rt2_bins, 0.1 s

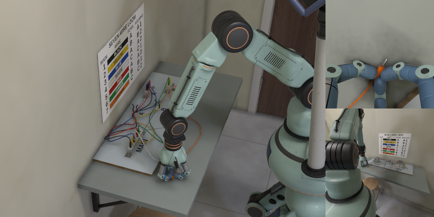R 362 265 -1, -1 -1 -100, 100 2 -1, 5, tips 0 -13 131, 8 6 131, -7 5 131. Base. Camera -15 1445 1254, 26 -75 -61, -94 -35 2

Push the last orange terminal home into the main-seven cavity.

0 129 128 132 124 130 112 255 128 128 128 128 128 128 128 128 128 128 128 128
